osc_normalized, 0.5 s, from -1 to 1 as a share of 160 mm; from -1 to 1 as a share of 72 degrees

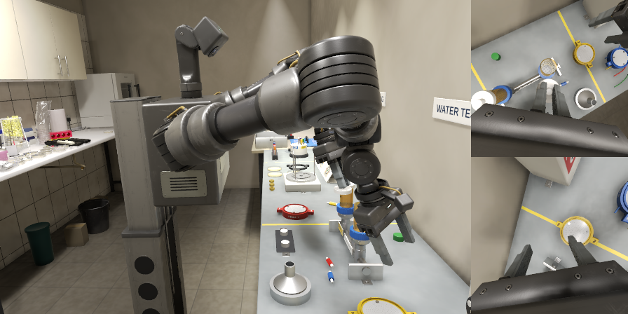R 528 -303 173, 40 -4 -91, -78 -54 -32, 71. L 473 -81 249, 29 -27 -92, -68 -73 0, 12. Base. Camera 234 -935 541, -7 97 -23, 100 6 -6

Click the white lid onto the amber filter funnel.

[0.000, 0.000, 0.000, 0.000, 0.000, 0.000, -0.29, 0.100, -0.057, -0.066, 0.001, -0.003, 0.031, 0.99, 0.000, 0.000, 0.000]
